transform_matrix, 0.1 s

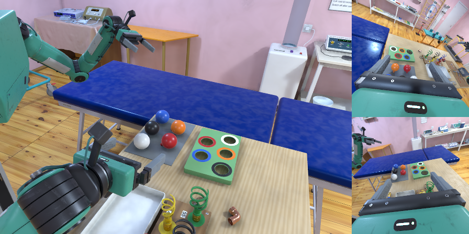R 509 -479 377, 56 77 -29, 81 -59 0, 110. L 600 188 378, 59 -73 -35, -69 -68 25, 110. Camera 493 -893 731, 20 82 -54, 98 -21 4
right matrix: 0.171 0.808 0.564 0.509 0.239 -0.589 0.772 -0.479 0.956 0.003 -0.294 0.377; gripper: 0.110
left matrix: 0.417 -0.691 0.591 0.600 -0.091 -0.679 -0.729 0.188 0.905 0.249 -0.346 0.378; gripper: 0.110

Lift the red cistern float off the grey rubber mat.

right matrix: 0.170 0.808 0.564 0.509 0.239 -0.589 0.772 -0.479 0.956 0.004 -0.293 0.377
left matrix: 0.407 -0.737 0.539 0.608 -0.220 -0.653 -0.725 0.155 0.886 0.177 -0.428 0.336
